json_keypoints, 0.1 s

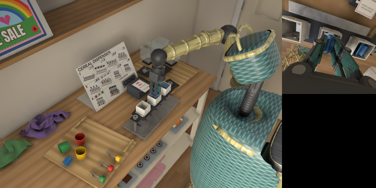R 566 -210 208, 2 0 -100, 0 -100 0, 22. Base. Camera -26 795 1229, 42 -61 -67, -81 -59 3
{"arm": {"points": [564.0, -210.1, 327.8, 566.1, -188.8, 207.8, 566.0, -230.9, 207.7]}, "base": [0.0, 0.0, 0.000]}

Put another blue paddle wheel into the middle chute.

{"arm": {"points": [565.1, -211.1, 321.5, 567.1, -200.8, 201.5, 567.1, -221.1, 201.5]}}
